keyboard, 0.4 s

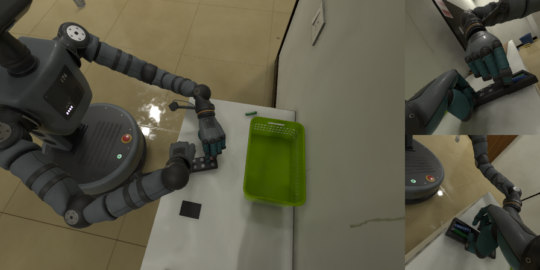R -82 687 259, 8 100 1, -11 0 99, 10, tips 18 29 107, 18 64 108, 6 44 74, -10 40 66, -22 39 59. L 5 688 272, 6 78 -63, -22 62 75, 0, tips 21 -44 80, 17 -50 125, 6 -44 74, -10 -40 66, -23 -39 59. Camera 714, -2 88 47, 100 2 0

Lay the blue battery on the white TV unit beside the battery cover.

R> f11
